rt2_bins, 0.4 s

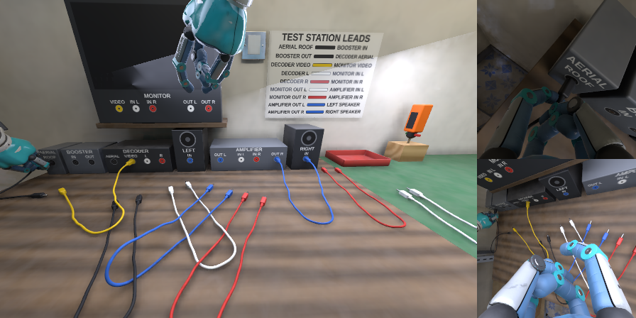R 478 72 1083, 47 45 -76, -55 -52 -65, 0, tips 0 17 97, 15 0 123, 0 -16 72, -15 0 123. L 630 624 861, 63 18 -75, 77 -10 63, 0, tips 0 -16 97, 5 0 119, 0 16 72, -4 0 118. Base. Head 0 20. Camera 171 1 1059, 94 0 -35, 0 -100 0

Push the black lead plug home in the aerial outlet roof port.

0 128 128 128 128 128 128 255 128 128 128 128 128 128 128 128 128 128 128 128 128 128 129 128 128 128 255 128 128 128 133 128 132 128 128 128 124 128 132 128 128 128 128 128
